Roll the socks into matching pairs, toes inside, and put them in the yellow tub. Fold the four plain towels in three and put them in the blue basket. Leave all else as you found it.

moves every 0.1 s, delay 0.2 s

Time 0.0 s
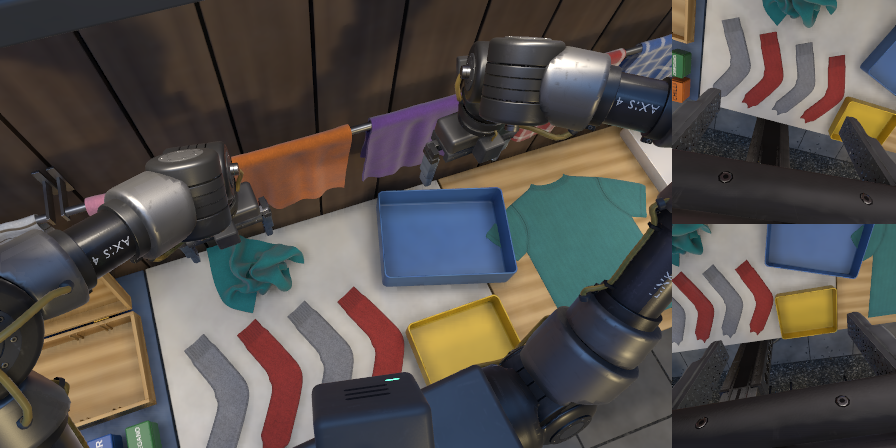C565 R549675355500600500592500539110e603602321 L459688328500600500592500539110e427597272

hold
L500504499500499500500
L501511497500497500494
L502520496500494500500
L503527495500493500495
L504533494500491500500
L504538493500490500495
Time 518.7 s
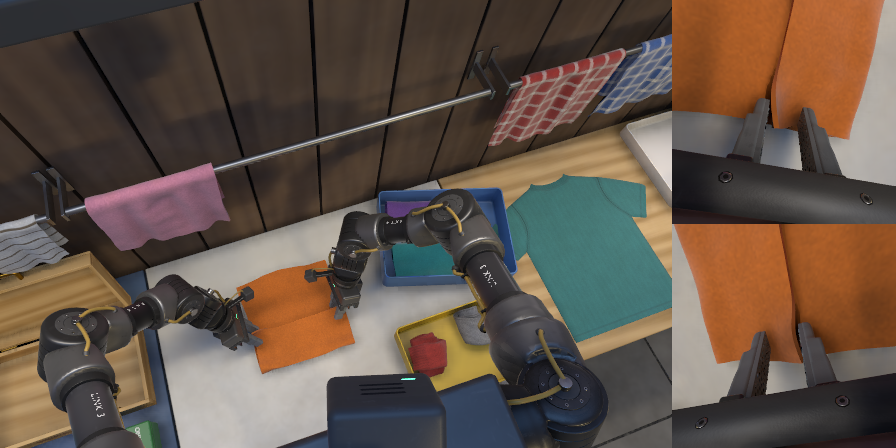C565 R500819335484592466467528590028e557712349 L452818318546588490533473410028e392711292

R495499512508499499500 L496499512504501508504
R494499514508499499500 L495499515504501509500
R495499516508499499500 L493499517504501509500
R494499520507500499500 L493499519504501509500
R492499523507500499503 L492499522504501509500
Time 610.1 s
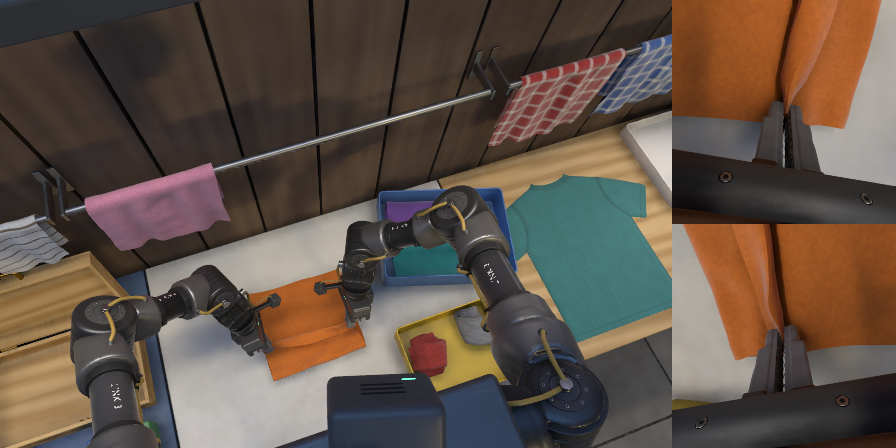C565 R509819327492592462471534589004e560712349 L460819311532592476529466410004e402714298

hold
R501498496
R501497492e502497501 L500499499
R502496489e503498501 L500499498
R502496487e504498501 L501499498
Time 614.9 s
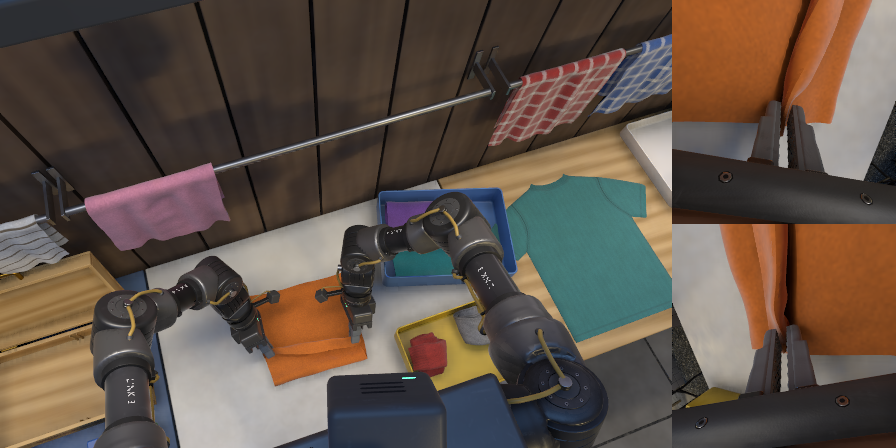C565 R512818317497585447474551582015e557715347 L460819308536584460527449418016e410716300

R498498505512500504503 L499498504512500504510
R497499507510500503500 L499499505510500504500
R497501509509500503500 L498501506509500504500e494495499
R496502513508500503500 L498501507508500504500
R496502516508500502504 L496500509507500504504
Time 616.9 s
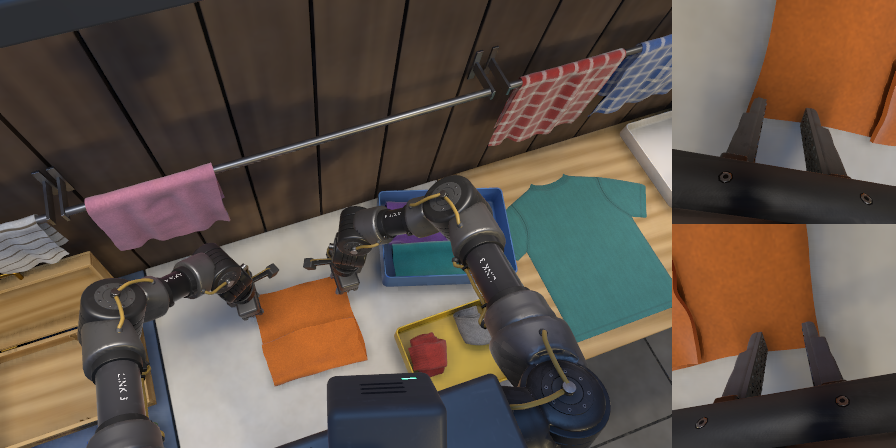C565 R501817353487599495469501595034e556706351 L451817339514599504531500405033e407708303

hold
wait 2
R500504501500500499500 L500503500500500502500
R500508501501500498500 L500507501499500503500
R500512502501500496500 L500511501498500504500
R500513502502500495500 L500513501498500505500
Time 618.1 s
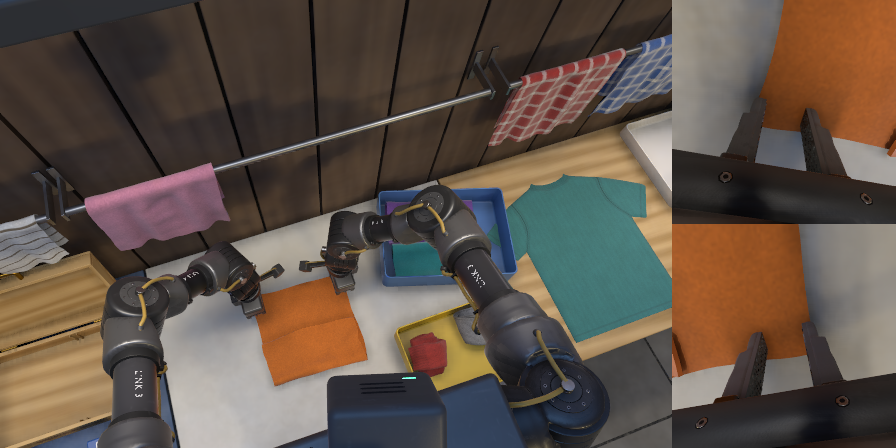C565 R501823354494600498469500595034e549710348 L450823340506600502531500405033e416712305

hold
R500502500500500500497 L500501500500500500497
hold
hold
hold
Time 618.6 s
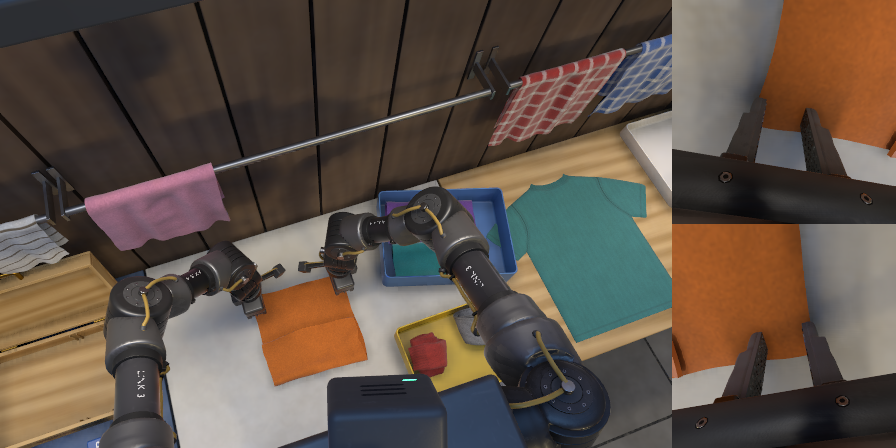C565 R501823354495600499469500595034e548710348 L450823340505600502531500405031e416712305

R500502500500500500492 L500502500500500500493
hold
hold
hold
R500502500500500501490 L500501500500500499490
R500502500500500501490 L500501500500500499490
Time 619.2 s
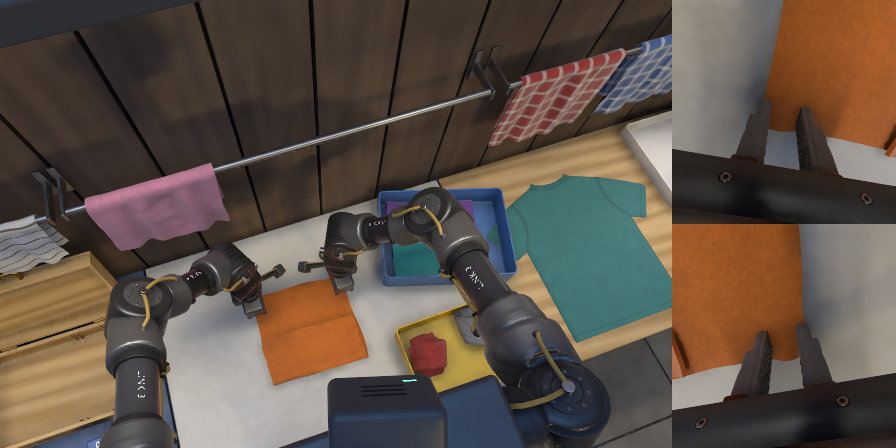C565 R501823354495600499469500595024e547710348 L450823340505600502531500405024e417712305

R501502500500500500503
hold
hold
R501502500499500500491 L499502500500500500494
hold
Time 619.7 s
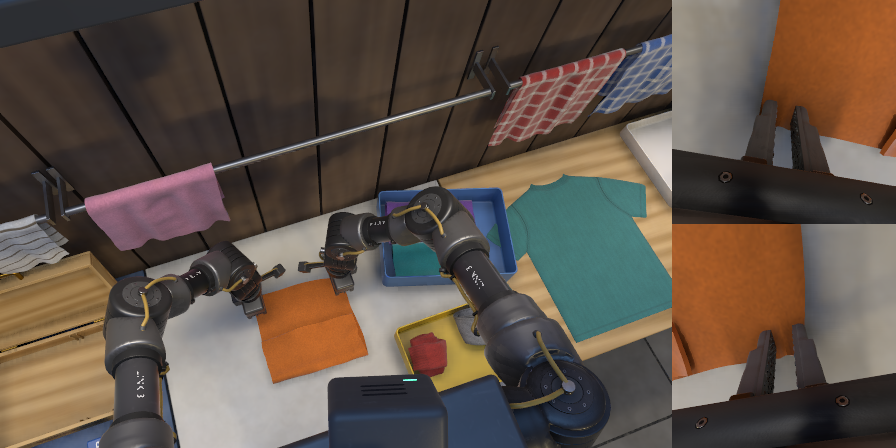C565 R501822354495600499469499595017e548710348 L451823340505600502531500405015e416712305

L499502500500500501494
hold
hold
hold
R501502501500501500497 L499502500500500500497
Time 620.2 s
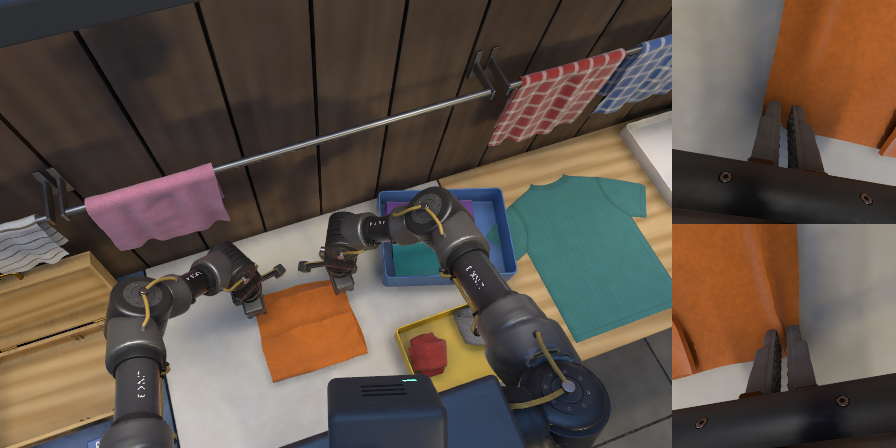C565 R501822354495600498469500595007e548710348 L451823340505600502530500405009e416712305

hold
hold
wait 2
R501502501501500499490
hold
hold
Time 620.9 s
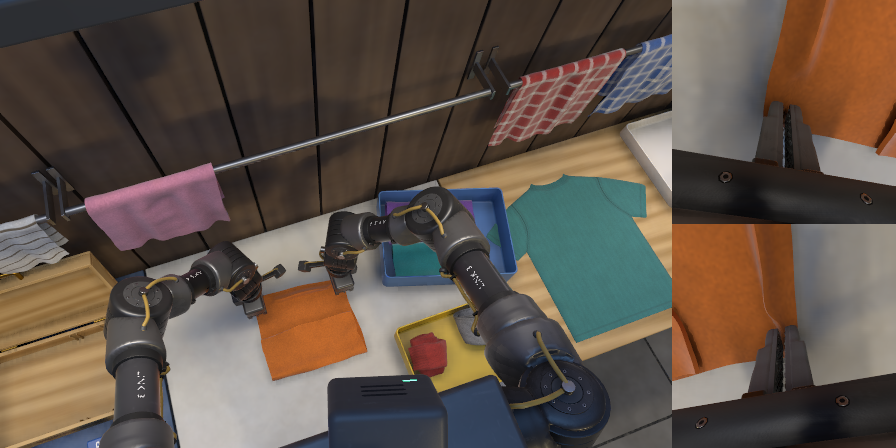C565 R501822354495600498469500595004e548710348 L451823340505600502530500405004e416712305

R501503500500500500500
hold
hold
R501502501
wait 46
R501498499500500502500 L499497498501499498500
R502493497500500504500 L500491496503499496500e482491498
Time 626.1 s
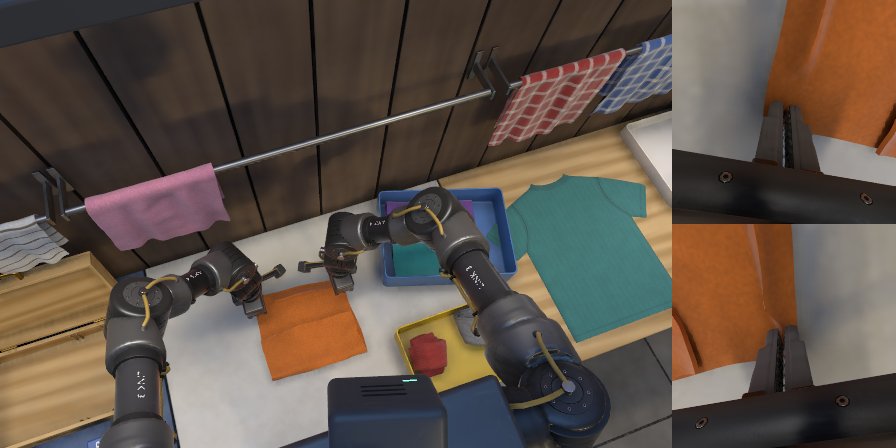C565 R501822354495600499469500595004e548710348 L451823340505600502530500405004e416712305

R502487494500500506500 L501484495504500495500e474487495
R502481493501500508500 L502479492505500495500e471487493
R502479491502500508500 L503478490506500495500e470488490
R503481489502500506500 L504478489506500496500
R504482487503500504500 L504481486506500498500
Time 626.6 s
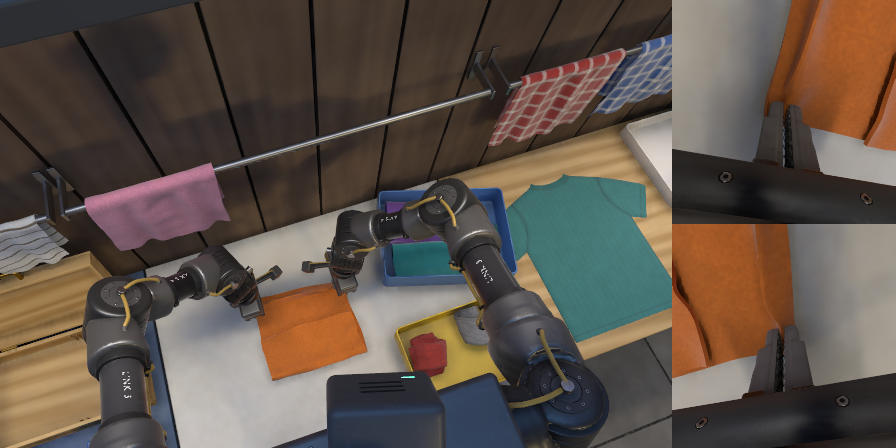C565 R501818352487599500469496595004e556707351 L451817338511599507531503405004e407708304

R505484485505500503500 L505483483506501500500
R507485481507500503500 L506484479506500502500
R507486478507500503500 L508485476507500503500
R508489477507500502500 L509488474507500503500
R507493477508500502500 L508492474507500503500e497503497
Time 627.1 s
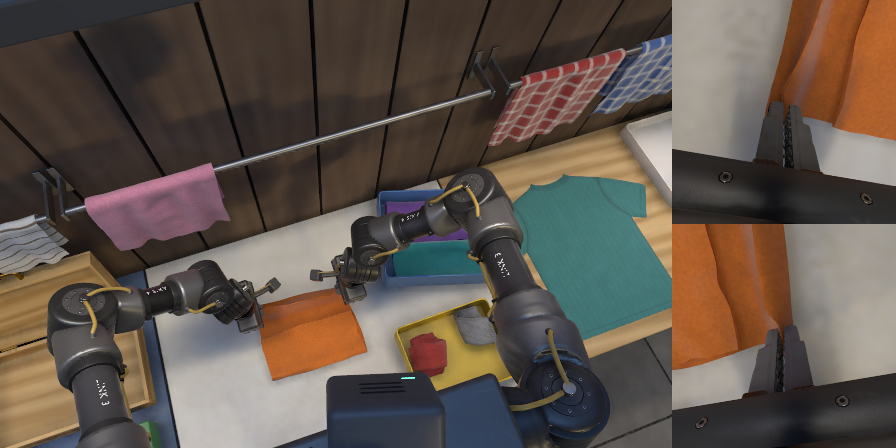C565 R503809345480598507470487594004e565703354 L453808331513598517531513406004e397703299

R507498478509500502500 L508498475508500503500e500507497
R507502478509500503500 L508502476508500503500e502512496
R507505479508500503500 L508505477508500502500e503516494
R507506480508500503500 L508508478508500503500
R507508481508500502500e507524490 L507509479508500503500
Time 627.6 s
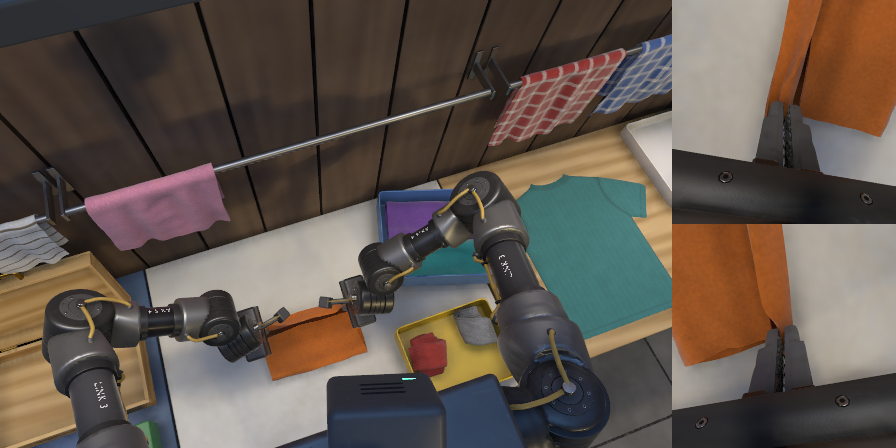C565 R507806334475595520470473592004e568706353 L457804318508595531530527408004e396706297

R506509482508500502500e512528487 L506510481507500502500
R505511485507500502500 L505512484507500502500
R504512487506500502500 L505514486506500502500e501521487
R503514489505500502500e505516491 L504516487505500502500e500521486
R502514490505500502500e505515491 L503516489505500501500e500517488
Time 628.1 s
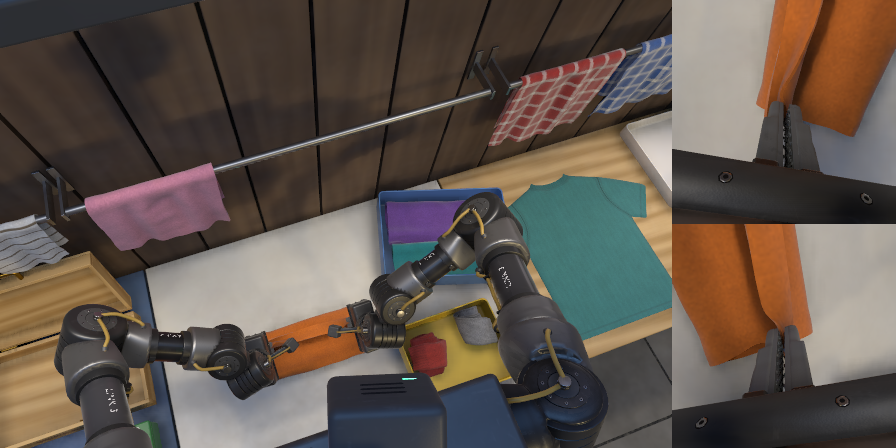C565 R510811324472590533472460587004e572719347 L461810308504590543528541413004e398718292

R502512492504500502500e502512493 L503514491504500501500e504511495
R503509494503500501500e498507496 L502511493503500501500e506506500
R502505497e497503498 Le505503502
Re498500500 L500502499
R499500500
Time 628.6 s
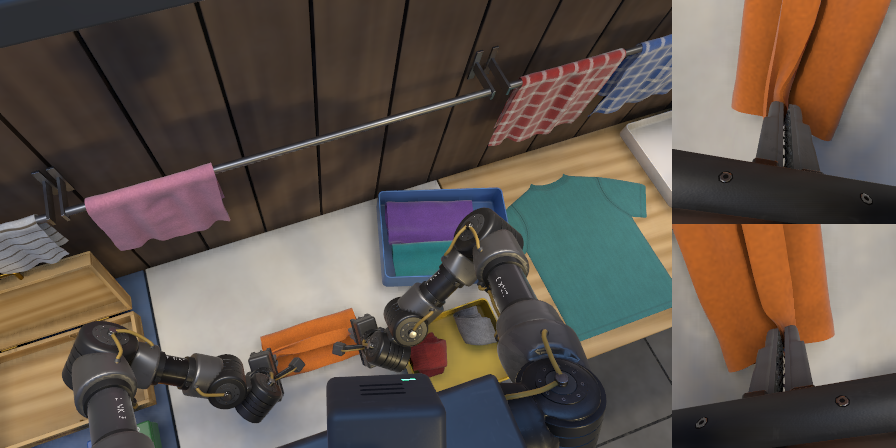C565 R511816320470587538473454584004e573724344 L462816303502587549528546416004e399723289

hold
hold
R500500498497500498514 L502500498496500499509
R500500496493500496520 L502500497492500499520
R502500495490501495500 L501500495488499498500
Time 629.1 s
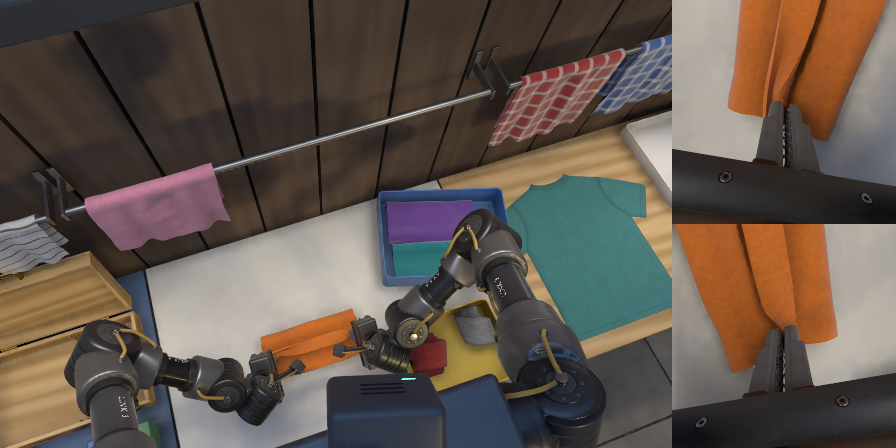C565 R511817320470587538473453584004e573724343 L462817303502587549527547416004e400723289

R502500495488501494508 L501500495487499498509
R503501494487501494500 L501501494486499498500
R503501493487501494507 L501502493486499498506
R504501491487501494500 L502501490486499497500
R503501490488500494503 L503501489487500497504
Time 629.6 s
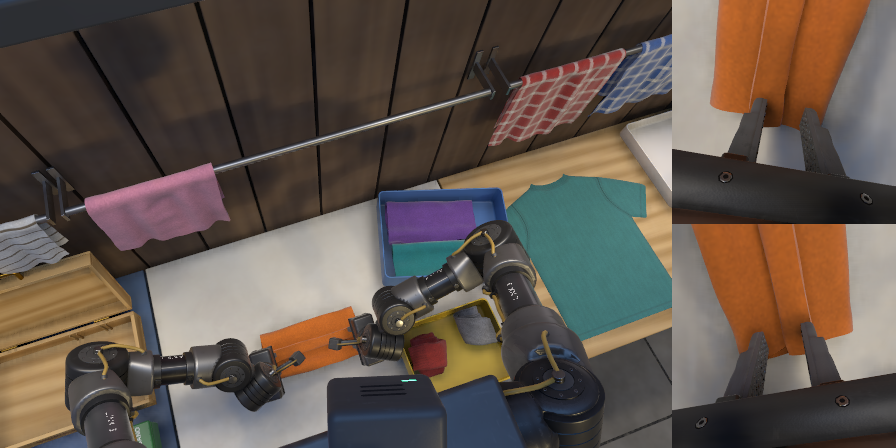C565 R512817317477595523470471591032e578729340 L463817301505595532529529409032e397729282

R503501490490500495500 L504500489489500497500
R503500490492500496500 L504500490491500498500
R504499489493500497500 L504500490493500499500
R504499489495500498500 L504500489495500499500
R504499488497500499500 L504499488496500500500
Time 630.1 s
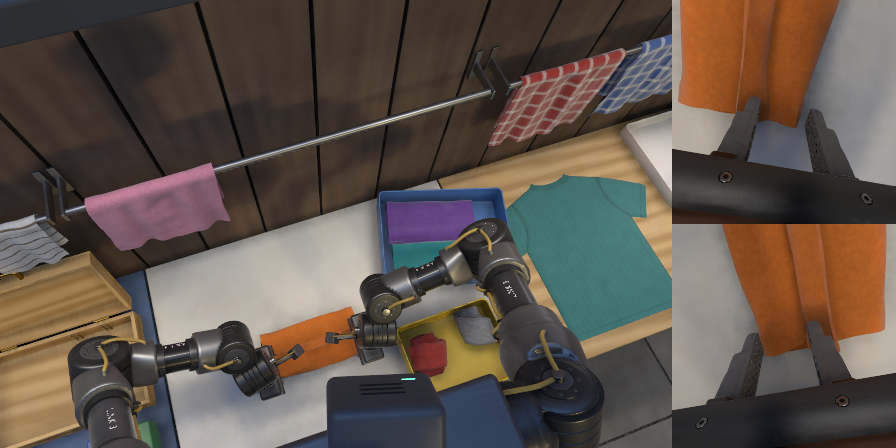C565 R514818313486599505469491595042e575728340 L465817296509599512531509405042e398728284

R504499487497500499505 L504499487497500500504
R504499487498500498500 L504499487497500500500
R503499489498500498500 L504499488497500500500
R503499491498500499497 L503498491
R502499493499500499500 L502499493
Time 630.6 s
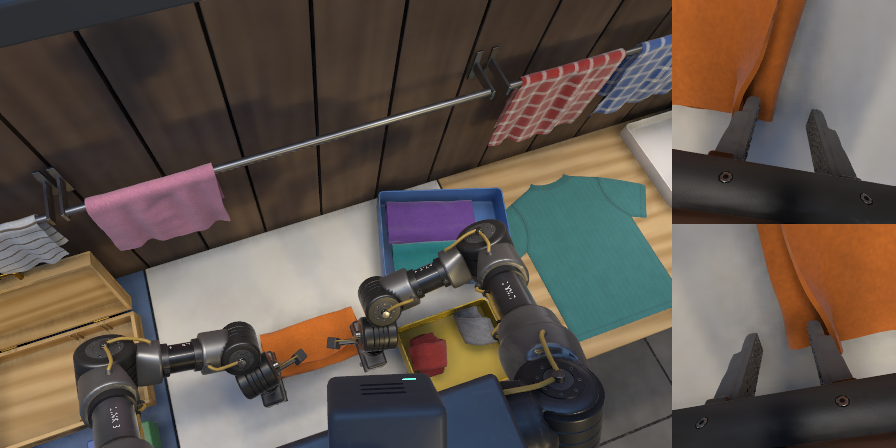C565 R516817307489599499469498595047e574729340 L467817290510599506531502405046e400729284

L501500496499500500500
L501500498
R500500499 L500500500500500500503
L500500500500500500503
L500500500500500500503
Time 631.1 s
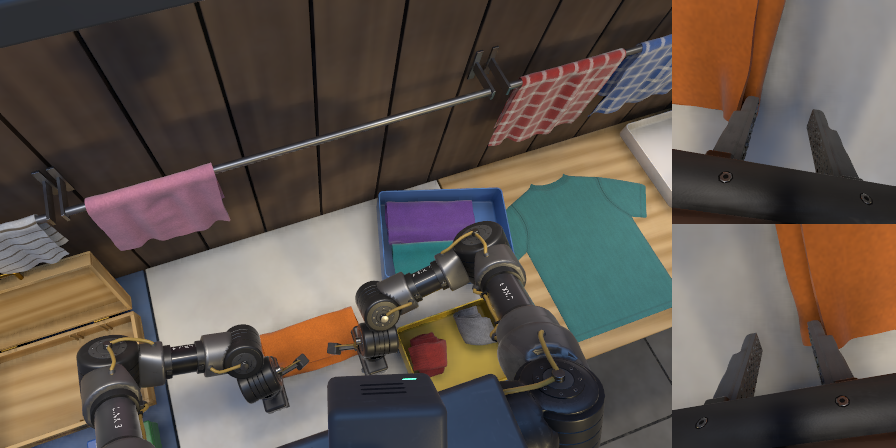C565 R517817304490599497469500595044e573730339 L468817287510599503531500405046e401730285

L500499500500500500503
L500499500500500500495
L500500500
hold
hold
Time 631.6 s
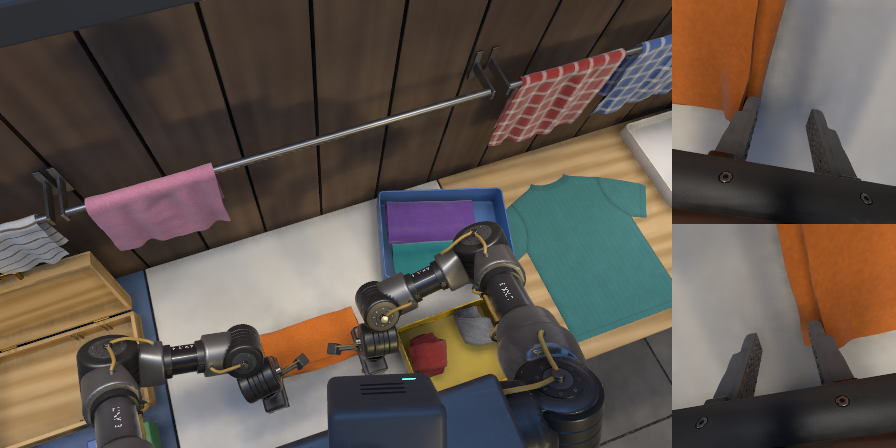C565 R517817304490599497469500595044e573730339 L468816287510599503531500405044e401730285

hold
R500494501500500500504 L500494500
R499488501500500499500 L500488501500500501505
R498484502 L500484503
R498486503500500499500 L499486504499500501500
R497491508 L497491509499500501497
R495497513500500499500 L495497514
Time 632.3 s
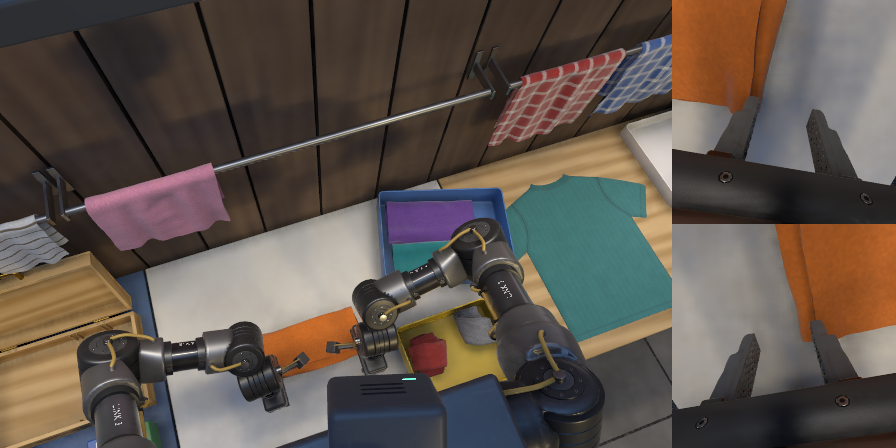C565 R516812304491600497469500595048e570727341 L468812287509600503531500405049e402727288

R493500519 L493500521500500501500
R491500523500500499503 L492500526500500501500
R490500523501500499500 L492500526500500501500
R491500521501500499500e492491506 L493500523500500501500
R493504517500500499495 L494504518500500501500
